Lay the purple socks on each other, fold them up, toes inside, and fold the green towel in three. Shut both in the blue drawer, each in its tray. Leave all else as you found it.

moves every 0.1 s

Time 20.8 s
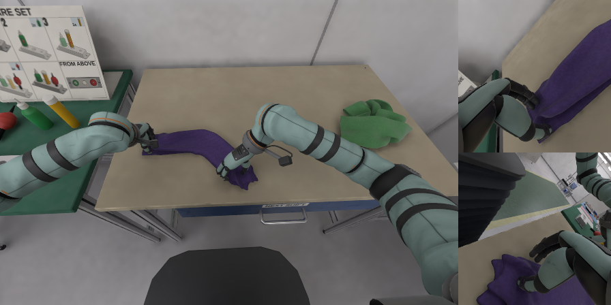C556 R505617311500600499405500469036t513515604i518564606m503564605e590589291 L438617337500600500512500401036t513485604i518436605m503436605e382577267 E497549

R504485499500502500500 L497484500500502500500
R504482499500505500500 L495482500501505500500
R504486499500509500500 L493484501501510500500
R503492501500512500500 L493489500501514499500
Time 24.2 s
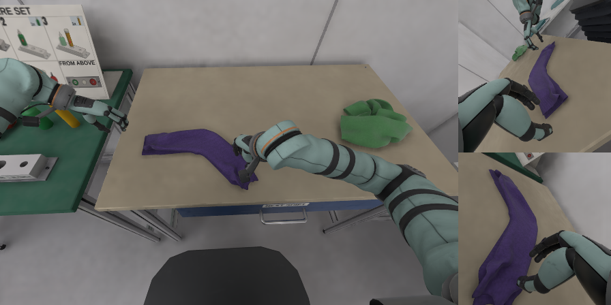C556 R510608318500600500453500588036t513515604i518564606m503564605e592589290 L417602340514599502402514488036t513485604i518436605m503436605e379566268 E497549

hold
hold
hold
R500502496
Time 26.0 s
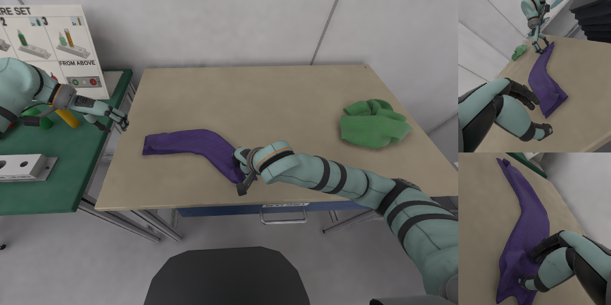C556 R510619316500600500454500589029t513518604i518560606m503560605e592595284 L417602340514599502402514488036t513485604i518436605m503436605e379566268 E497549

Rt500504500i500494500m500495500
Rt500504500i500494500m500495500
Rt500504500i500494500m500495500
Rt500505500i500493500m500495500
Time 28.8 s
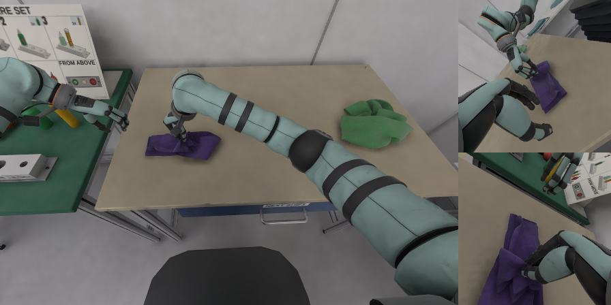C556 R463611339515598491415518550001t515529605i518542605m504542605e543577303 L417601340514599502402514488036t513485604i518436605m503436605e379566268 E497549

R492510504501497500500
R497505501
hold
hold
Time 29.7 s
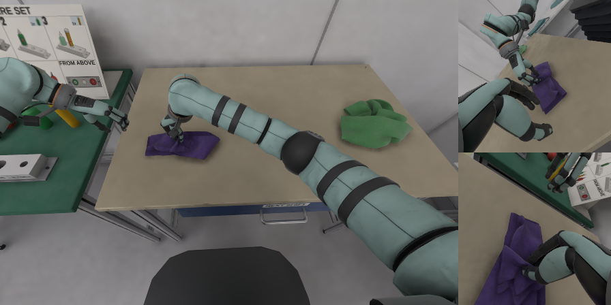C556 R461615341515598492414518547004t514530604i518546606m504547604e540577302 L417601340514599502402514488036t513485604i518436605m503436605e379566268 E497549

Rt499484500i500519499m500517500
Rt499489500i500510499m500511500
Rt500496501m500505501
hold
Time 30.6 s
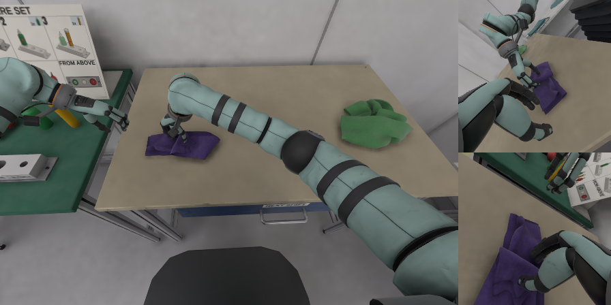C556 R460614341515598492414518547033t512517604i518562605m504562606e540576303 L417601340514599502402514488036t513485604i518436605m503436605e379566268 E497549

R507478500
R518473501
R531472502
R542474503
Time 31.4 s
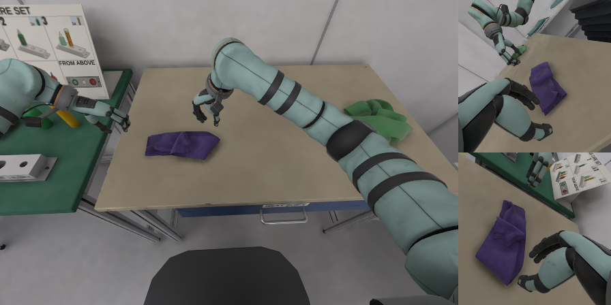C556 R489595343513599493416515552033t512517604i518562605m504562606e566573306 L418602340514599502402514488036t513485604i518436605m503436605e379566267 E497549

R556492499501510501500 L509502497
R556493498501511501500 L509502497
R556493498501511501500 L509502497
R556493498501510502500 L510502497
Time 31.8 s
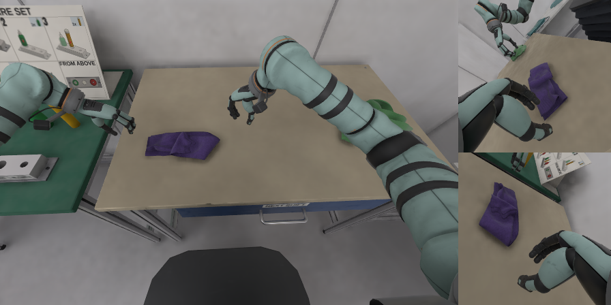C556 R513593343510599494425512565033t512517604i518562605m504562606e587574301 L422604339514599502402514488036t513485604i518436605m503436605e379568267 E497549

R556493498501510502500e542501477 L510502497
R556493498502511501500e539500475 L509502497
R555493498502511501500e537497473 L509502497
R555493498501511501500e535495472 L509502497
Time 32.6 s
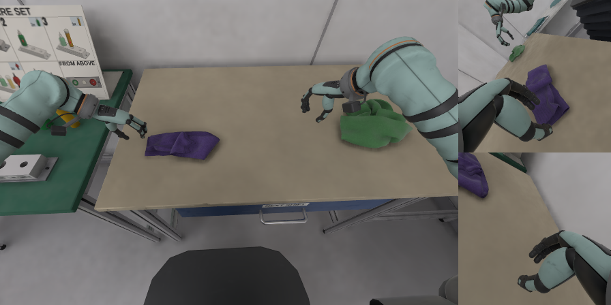C556 R561588343502600498449503586033t512517604i518562605m504562606e619571275 L429607338514599502402514488036t513485604i518436605m503436605e380571267 E497549

R553493498502510501500e520494470 L508502497
R545494498501509501500e514495476 L507502498
R533496498501507500500 L505501498
R519497499501504500500 L503500498
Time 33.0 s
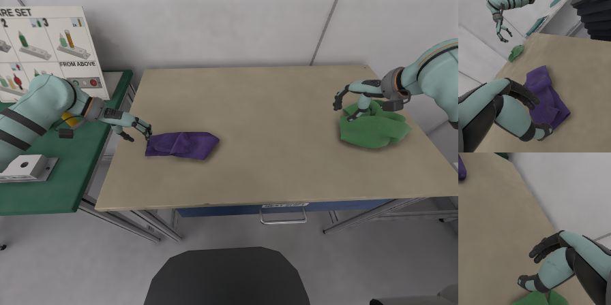C556 R578586343500600500459500591033t512517604i518562605m504562606e626569264 L432608337514599502402514488036t513485604i518436605m503436605e380572268 E497549

R508498499 L501499499
hold
hold
hold
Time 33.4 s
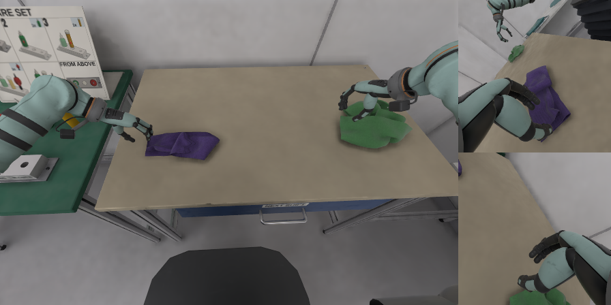C556 R582586343500600500461500592033t512517604i518562605m504562606e627569263 L433609337514599501402514488036t513485604i518436605m503436605e380572268 E497549

hold
hold
R499499499 L499499499
hold
R499498499
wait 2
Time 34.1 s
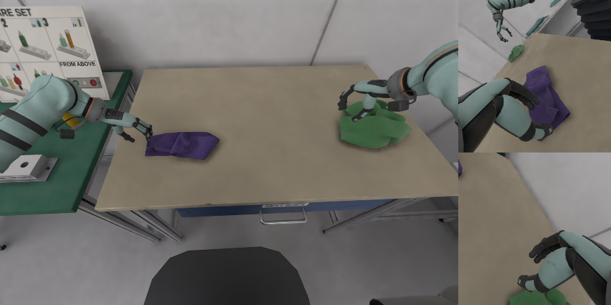C556 R582586343500600500461500592033t512517604i518562605m504562606e627569263 L433609337514599501402514488036t513485604i518436605m503436605e380572268 E497549

L503502502
L506506505
L507511507
L507515506
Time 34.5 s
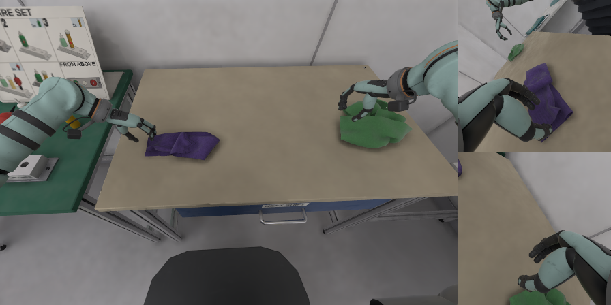C556 R582586343500600500461500592033t512517604i518562605m504562606e627569263 L434611339514599501402514488036t513485604i518436605m503436605e383574270 E497549

L505517503
L504516500
L502512499
L501508499
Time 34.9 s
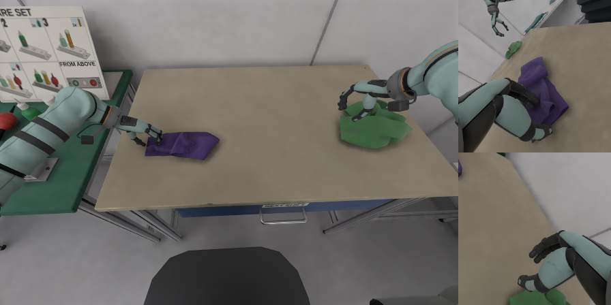C556 R582586343500600500461500592033t512517604i518562605m504562606e627569263 L436619341514599501402514488036t513485604i518436605m503436605e385578271 E497549

L501504499
hold
L500502499
Lt500499500
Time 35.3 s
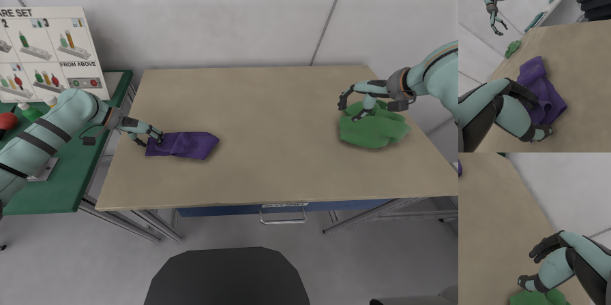C556 R582586343500600500461500592033t512517604i518562605m504562606e626569263 L437620341513599502402513488037t512486604i518436605m503436605e386579271 E497549

Lt500496500i500503500m500503500
Lt500495500i500505500m500505500
Li500505500m500505500
Li500505500m500505500
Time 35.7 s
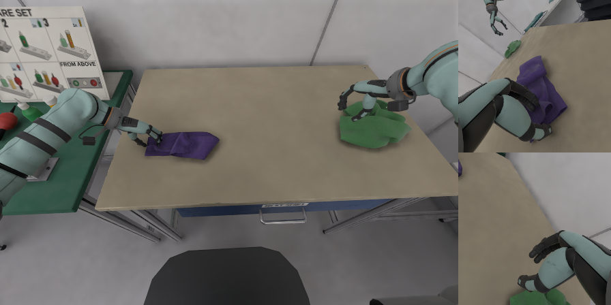C556 R582586343500600500461500592033t512517604i518562605m504562606e626569263 L436620341513599502402513488031t513484604i518440605m503440605e386579271 E497549

Lt500496500i500505500m500506500
Lt500496500i500505500
Lt500495500i500505500m500506500
Li500506500m500506500
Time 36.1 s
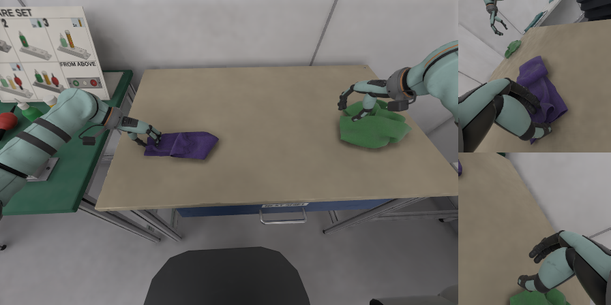C556 R582586343500600500461500592033t512517604i518562605m504562606e626569263 L436620341513599502402513488025t513483604i518446605m503446606e386579271 E497549

Lt500495500i500506500m500506500
Lt500495500i500506500m500506500
Lt500494500i500506500m500506500
Lt500494500i500506500m500506500
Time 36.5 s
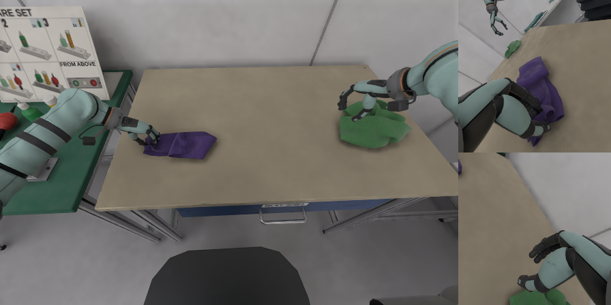C556 R582586343500600500461500592033t512517604i518562605m504562606e626569263 L437620341513599502402513488015t513480605i518452606m503452606e386579271 E497549

Lt500494500i500507499m500506499
Lt500494500i500507499m500506500
Lt500494500i500506499m500506500
Lt500493500i500505499m500505500
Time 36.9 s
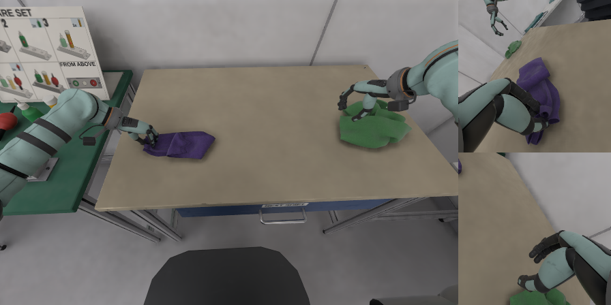C556 R582586343500600500461500592033t512517604i518562605m504562606e626569263 L437620341514599502402514488004t513475605i518458605m503459606e385579271 E497549

Lt500492500m500501500
Lt500494499m500502499
Lt501486496i498508497m501505498
Lt502477491i497514493m501509495
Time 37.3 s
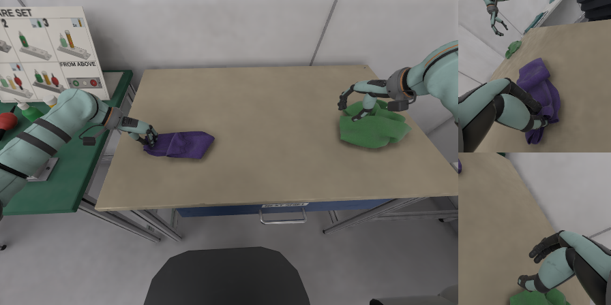C556 R582586343500600500461500592033t512517604i518562605m504562606e626569263 L437620341514599502402514488000t512473606i518460605m503460606e386579271 E497549

Lt503471487i497518490m501511494
Li497517491
Li497517491
L500500499
L502497499500501501500
L507489499499501505500
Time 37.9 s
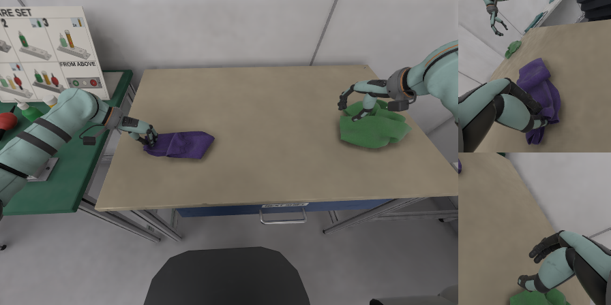C556 R582586343500600500461500592033t512517604i518562605m504562606e626569263 L437619341513599502401513489000t513473605i518461605m504461605e386578271 E497549

L514478500499500509500
L522468501499500512500
L528464501498500515500
L533467501498500516500
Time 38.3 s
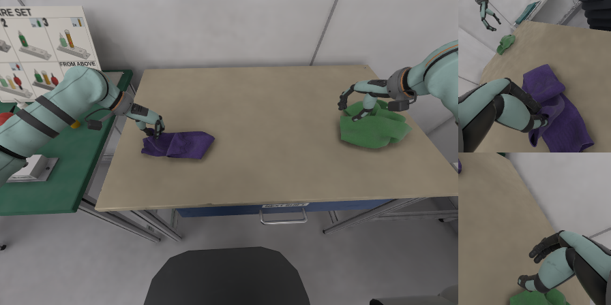C556 R582586343500600500461500592033t512517604i518562605m504562606e627569263 L446608341495600499401495489000t513473605i518461605m504461605e388569279 E497549

L537473502498500516500
L539482502498500517500
L540491502498500518500
L541501502499500517500
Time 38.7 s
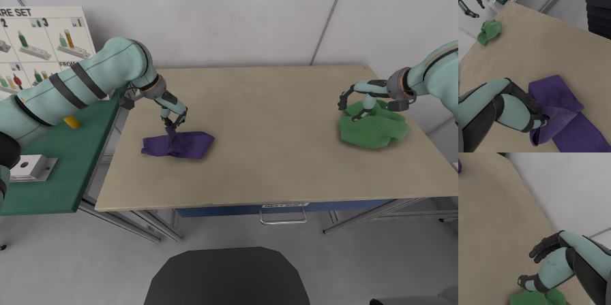C556 R582586343500600500461500592033t512517604i518562605m504562606e626569263 L462600342469595496406469490000t513472605i518461605m504461605e401559294 E497549

L541509502499500515500
L539515502499500514500
L536518501499500512500
L530519501500500509500
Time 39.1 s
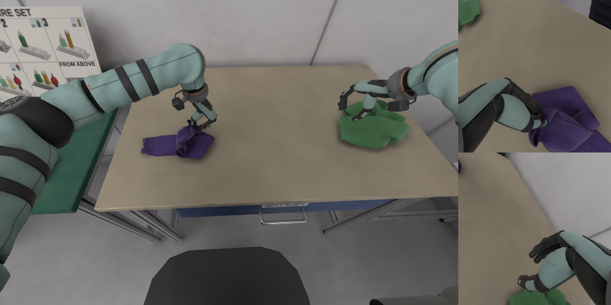C556 R582586342500600500461500592033t512517604i518562605m504562606e626569263 L478606344449586494415448490000t513472605i518461605m504462605e422556303 E497549

L524519500500500506500
L516515500500500503500
L510510499
L505505499501500500500
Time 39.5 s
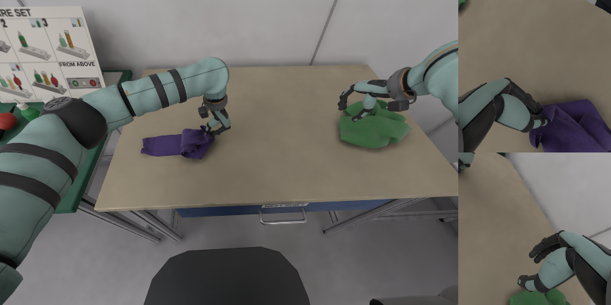C556 R581586342500600500461500592033t512517604i518562605m504562606e626569263 L486613344443582493419443491000t513472605i518461605m504462605e433559305 E497549

hold
L499498498
hold
hold
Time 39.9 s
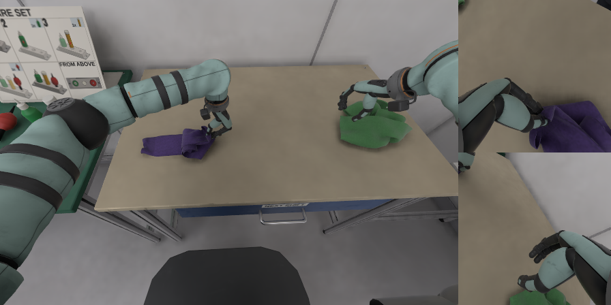C556 R581586342500600500461500592033t512517604i518562605m504562606e626569263 L487614344443582494419443490000t513472605i518461605m504462605e433559305 E497549

L499499499
hold
L499499499
L498499499
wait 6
Lt503472488i497516491m500508495
Lt502480492i498508496m500502498
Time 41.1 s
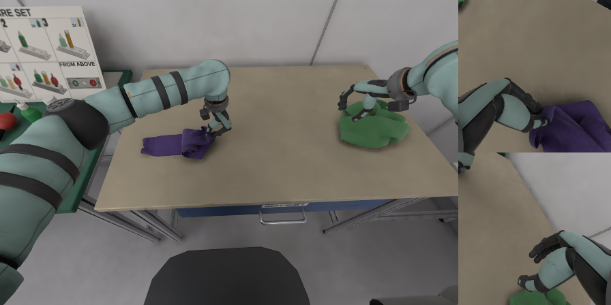C556 R581586342500600500461500592033t512517604i518562605m504562606e626569263 L486614344443582494419443490000t513472605i518460605m504462605e433559305 E497549

Lt500496497i500493500m499488500
Lt500507499i500483501m499482500
Lt500510500i502482501m499483500
Lt500511501i501484500m500487500
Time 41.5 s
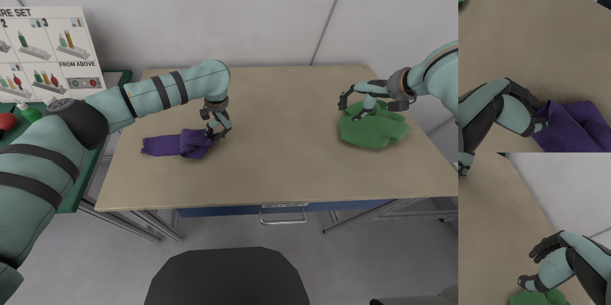C556 R581586342500600500461500592033t512517604i518562605m504562606e626569263 L486614344443582494419443490020t513477604i518444606m503445605e433559305 E497549

Lt500506500i500493499m500494500
Lt500502500i500498499
Li500501500
hold
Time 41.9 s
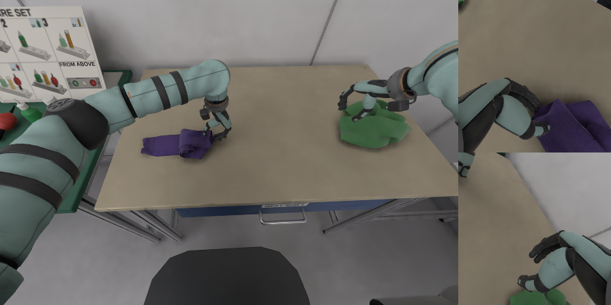C556 R581586342500600500461500592033t512517604i518562605m504562606e626569263 L486614344443582494419443490027t513481604i518441605m503441605e433559305 E497549

hold
L501496499
L502493499
L504486499500500498500
L505478500500500496500
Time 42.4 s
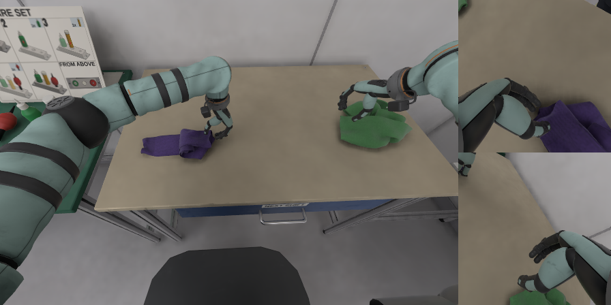C556 R581586342500600500461500592033t512517604i518562605m504562606e626569263 L488611344444583493418444490027t513481604i518441605m503441605e433558305 E497549

L501474499501500491500
L496473498501500487500
L490474498502499485500
L485476496502497485500
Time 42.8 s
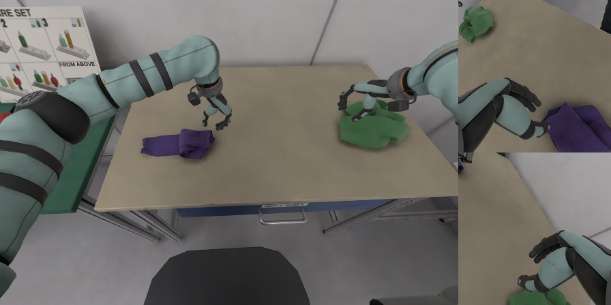C556 R581586342500600500461500592033t512517604i518562605m504562606e626569263 L487600344459591495410459489027t513481604i518441605m503441605e424555304 E497549

L478480493503493487500
L472485490503489490500
L467489487503486492500
L463491486503484494500
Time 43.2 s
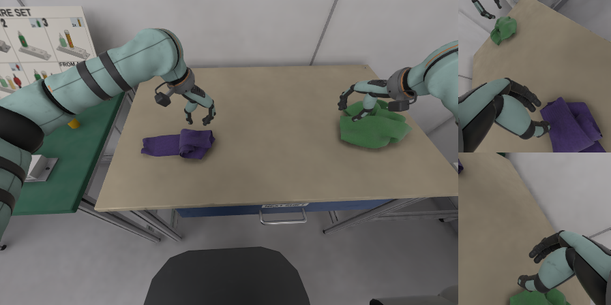C556 R582586342500600500461500592033t512517604i518562605m504562606e626569263 L477594341475597496407475473027t513481604i518441605m503441605e406556297 E497549

L462491486502484494500
L463492486502484494500
L463492486503483494500e464500469
L463492486503483494500
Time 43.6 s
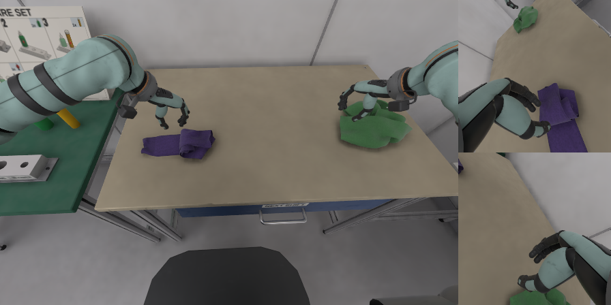C556 R582586343500600500461500592033t512517604i518562605m504562606e626569263 L461590335486599496415486449027t513481604i518441605m503441605e388555284 E497549

L463492486502483495500
L463492485502484495500
L464492486503484494500
L467492487502485495500
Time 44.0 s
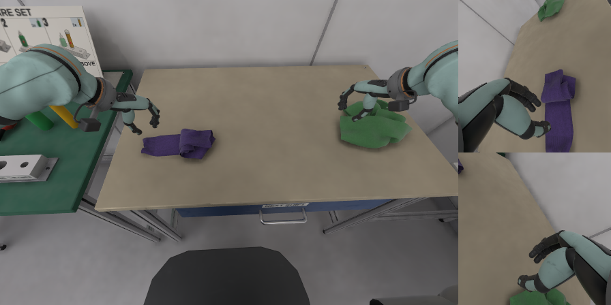C556 R582586343500600500461500592033t512517604i518562605m504562606e627569263 L445587329496600498430496429027t513481604i518441605m503441605e375551267 E497549

L474494489502488496500
R500499499 L483496493501492497500
L491497497
L497498499500499500500
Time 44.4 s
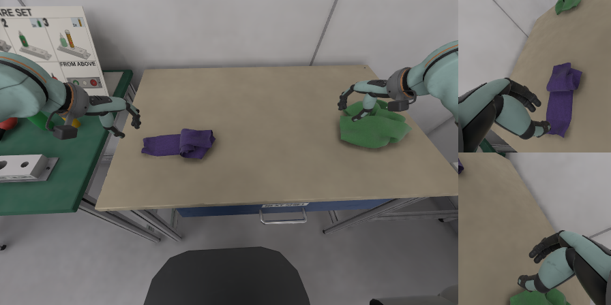C556 R582586343500600500461500592033t512517604i518562605m504562606e627569263 L437586326500600500439500421027t513481604i518441605m503441605e370546257 E497549

hold
hold
L500499498
hold
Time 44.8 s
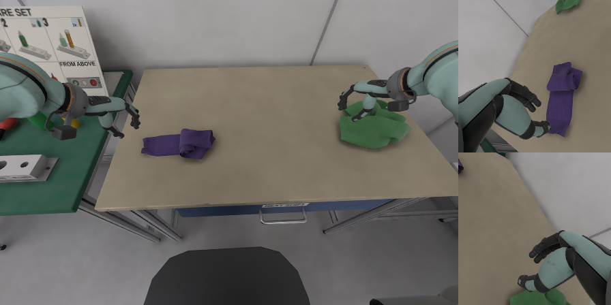C556 R582586343500600500461500592033t512517604i518562605m504562606e627569263 L437586326500600500439500420027t513481604i518441605m503441605e370546257 E497549

L500501500500502500500t500503500i500497500m500497500
L499504502500505500500
L499509504500509499500
L498514507501514499500t500501500
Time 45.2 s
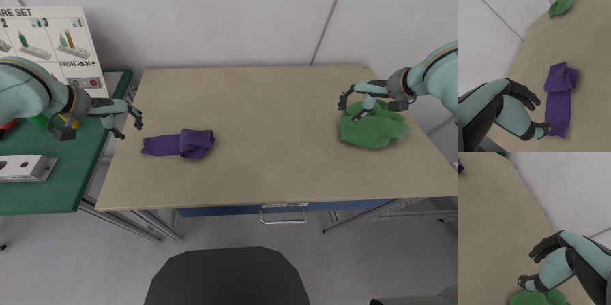C556 R582586343500600500461500592033t512517604i518562605m504562606e626569263 L437589328501600500431501427032t513483604i518438605m503438605e370548258 E497549

L497517509501517500500
L498518510500518500500
L498518509500518499500
L498519509501518499500
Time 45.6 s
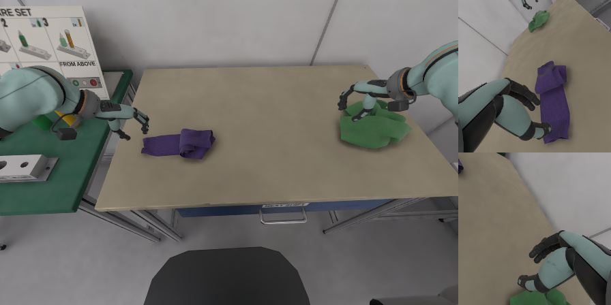C556 R582586343500600500461500592033t512517604i518562605m504562606e627569263 L436598332502600500414502449033t513484604i518438605m503438605e373557262 E497549

L498519510501518499500
L498518510501518500500
L497518509501518500500
L497519509501517500500
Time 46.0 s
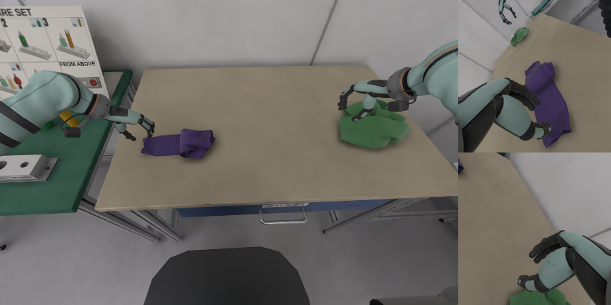C556 R582586343500600500461500592033t512517604i518562605m504562606e627569263 L435607337503600500403503474033t513484604i518438605m503438605e378565268 E497549

L498519508501515500500
L500519505501511500500
L501519503500506500500
L501519500500503500500
